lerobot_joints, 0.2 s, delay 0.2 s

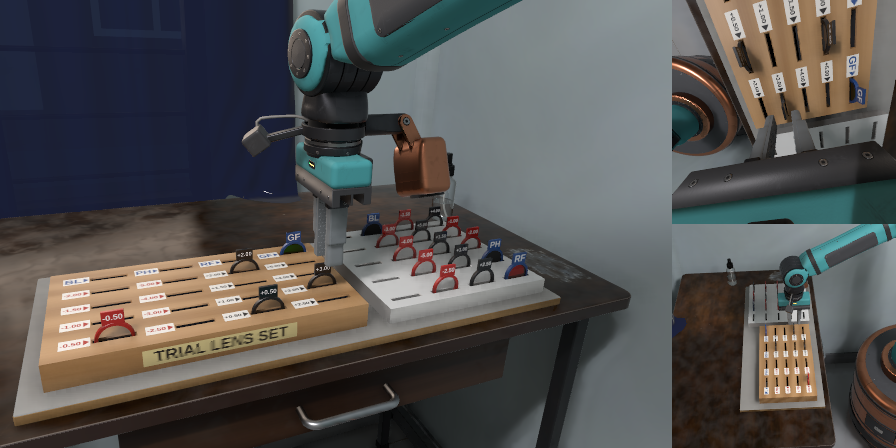R joints -9 -3 116 0 67 99, 592 87 89, 0 0 -100, 100 1 0, 22. Camera 68 317 338, 85 -39 -35, -40 -92 4
{"j1.pos": -9.3, "j2.pos": -3.1, "j3.pos": 115.9, "j4.pos": 0.0, "j5.pos": 67.1, "j6.pos": 98.6, "grip.pos": 20}

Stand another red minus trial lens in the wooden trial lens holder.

{"j1.pos": 0.3, "j2.pos": -6.7, "j3.pos": 117.8, "j4.pos": 0.0, "j5.pos": 69.0, "j6.pos": 89.1, "grip.pos": 20}
